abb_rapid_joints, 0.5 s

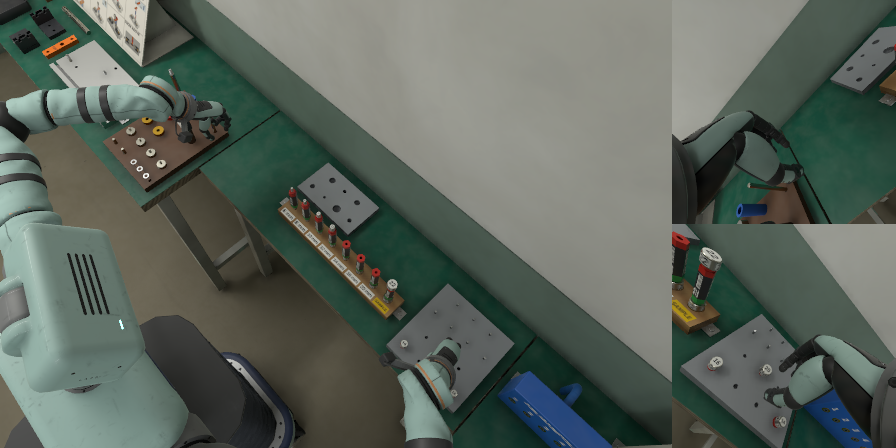R joints 59 93 -55 120 76 -62 74, 510 -336 896, 1 1 -100, 100 0 1, 17, tips 12 19 105, 12 60 105, 5 36 62. L joints 51 96 -38 114 92 -67 59, 520 377 952, 0 0 -100, -100 1 0, 17, tips 13 -19 104, 13 -60 106, 5 -37 62. Torso joints 188. Base. Camera 245 -327 1836, 31 33 -89, 72 -69 0
T_ROB_R: MoveAbsJ [58.6,92.8,-54.9,120.2,76.0,-61.7,74.1], vmax, fine, tool0;
T_ROB_R: g_MoveTo 17.2;
T_ROB_R: Set_thumb [12.4,18.6,104.6];
T_ROB_R: Set_index [12.5,60.5,105.3];
T_ROB_R: Set_middle [5.5,36.4,62.5];
T_ROB_L: MoveAbsJ [50.8,95.9,-37.5,113.5,92.2,-66.6,59.3], vmax, fine, tool0;
T_ROB_L: g_MoveTo 17.1;
T_ROB_L: Set_thumb [12.8,-18.8,104.4];
T_ROB_L: Set_index [13.3,-60.2,105.6];
T_ROB_L: Set_middle [5.3,-36.7,62.1];
Set_torso [188.1];
Set_base [0.0,0.0,0.0];

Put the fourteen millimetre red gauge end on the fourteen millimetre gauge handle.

T_ROB_R: MoveAbsJ [49.8,98.0,-56.5,113.7,73.0,-44.8,61.6], vmax, fine, tool0;
T_ROB_R: g_MoveTo 17.0;
T_ROB_R: Set_thumb [12.7,19.0,104.6];
T_ROB_R: Set_index [12.4,60.4,105.2];
T_ROB_R: Set_middle [4.7,36.4,62.2];
T_ROB_L: MoveAbsJ [50.8,95.8,-37.6,113.5,92.2,-66.8,59.3], vmax, fine, tool0;
T_ROB_L: g_MoveTo 17.3;
T_ROB_L: Set_thumb [12.9,-18.6,104.4];
T_ROB_L: Set_index [13.2,-59.7,105.6];
T_ROB_L: Set_middle [5.3,-36.8,62.3];
Set_base [-0.1,0.2,0.0];
